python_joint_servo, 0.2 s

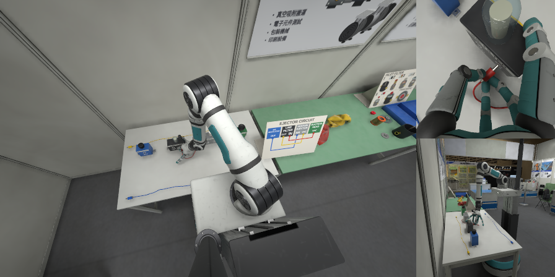R joints -21 60 119 142 36 -20, 485 263 52, 31 51 -80, -8 -83 -55, 9, tips 0 -13 145, 97 -37 139, 7 11 145, -7 10 144, -89 -29 145. Torso joints 896. Base. Camera 8 174 976, 50 -11 -86, -21 -98 0
arm.servo_j([-0.371, 1.039, 2.081, 2.475, 0.622, -0.349])
arm.gripper.move(0.009)
arm.move_thumb(0.000, -0.013, 0.145)
arm.move_index(0.097, -0.037, 0.139)
arm.move_middle(0.007, 0.011, 0.145)
arm.move_ring(-0.007, 0.010, 0.144)
arm.move_little(-0.089, -0.029, 0.145)
torso.move(0.896)
base.move(0.000, 0.000, 0.000)

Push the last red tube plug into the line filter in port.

arm.servo_j([-0.370, 1.045, 2.068, 2.439, 0.601, -0.304])
arm.gripper.move(0.013)
arm.move_thumb(0.000, 0.016, 0.122)
arm.move_index(0.092, -0.030, 0.144)
arm.move_middle(-0.008, -0.011, 0.125)
arm.move_ring(0.006, -0.012, 0.126)
arm.move_little(-0.088, -0.029, 0.145)
